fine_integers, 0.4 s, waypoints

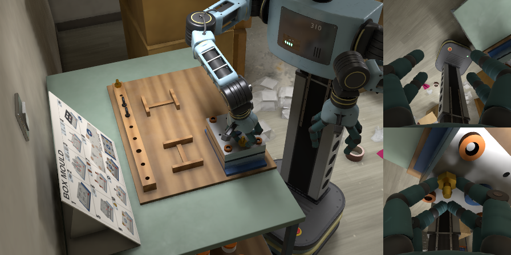R 435 24 112, -30 -3 -95, 9 -100 0, 18, tips 19 -17 130, 19 17 131, -19 7 127, -19 -7 127. L 420 279 246, -1 0 -100, 39 -92 0, 61, tips 19 39 131, 19 -39 131, -19 -38 131, -19 38 131. Base. Camera 1219 568 1037, -52 -51 -68, -68 73 -4
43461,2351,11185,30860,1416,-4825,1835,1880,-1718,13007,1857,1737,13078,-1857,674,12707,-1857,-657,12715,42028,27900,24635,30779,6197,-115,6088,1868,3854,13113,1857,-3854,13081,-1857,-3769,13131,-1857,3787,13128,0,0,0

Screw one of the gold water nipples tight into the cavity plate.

44274,3854,11219,28285,-16318,-4501,391,1889,-941,12747,1857,364,12582,-1857,399,12597,-1857,-376,12602,42040,27943,24645,30789,6202,-113,6130,1872,3854,13111,1857,-3855,13077,-1857,-3769,13133,-1857,3800,13130,10,0,4
